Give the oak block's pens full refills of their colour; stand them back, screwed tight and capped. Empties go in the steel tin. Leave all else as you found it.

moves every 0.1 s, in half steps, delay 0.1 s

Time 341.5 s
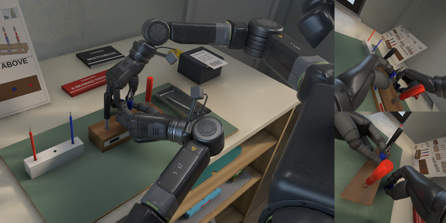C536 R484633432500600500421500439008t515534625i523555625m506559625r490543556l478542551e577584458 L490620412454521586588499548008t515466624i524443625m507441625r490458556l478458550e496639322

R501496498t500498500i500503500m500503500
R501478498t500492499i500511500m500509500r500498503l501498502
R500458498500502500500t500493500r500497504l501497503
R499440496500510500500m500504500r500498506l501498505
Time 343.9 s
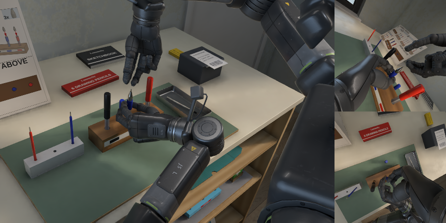C536 R488598410479578441522562575026t515526624i523567625m506567625r490540566l479539560e566553448 L490620412454521586588499548008t515466624i524443625m507441625r490458556l478458550e496640322

hold
hold
hold
R501502498500510500500t500502500i500499500m501498500
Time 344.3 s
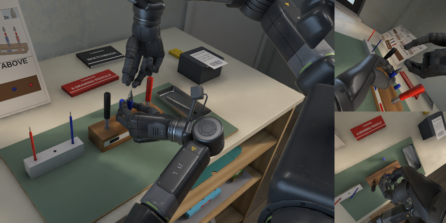C536 R489598409475577441530564570026t515526624i523567625m506567625r490540566l479539560e565553448 L490620412454521586588499548008t515466624i524443625m507441625r490458556l478458550e496640322

R500508498500522500500t500504500i500496500m501496500
R500514498500534500500t500503500i501500500m501500500
R499516496500540500500t500508498i500497499m500497499r500500498l500500498
R499514496500536500500t499500500i500501500m499500500r500499500l500501500
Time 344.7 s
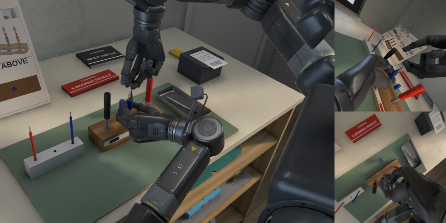C536 R488600409467577445539564566021t515529624i524565625m507565625r490540566l479539560e566553448 L490620412454521586588500548008t515466624i524443625m507441625r490458556l478458550e496640322

R499512496502528500500t500506499i499497500m499497500r500500499l500500499
R499516496502516500500t501510497i499494499m500495498r500500497l500500498
R501520498500506500500t500499501i500500501m500500501r500500501l500500501
R501522498t500499500i500501500m500500501r500500501l500500501
